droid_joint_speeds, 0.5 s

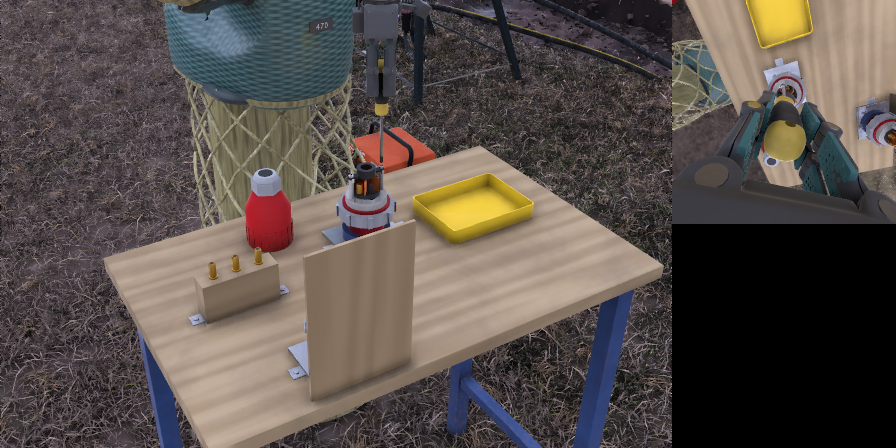R joints 125 45 68 118 -67 -82 14, 617 -138 325, 0 1 -100, 80 -60 0, 31. Torso joints 727. Base. Camera 1723 -943 913, -71 45 -54, 55 84 -2

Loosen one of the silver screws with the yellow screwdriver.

[0.19, -0.06, -0.23, 0.01, 0.10, 0.16, 1.90, 0.81, 0.002, 0.000, 0.000, 0.000]
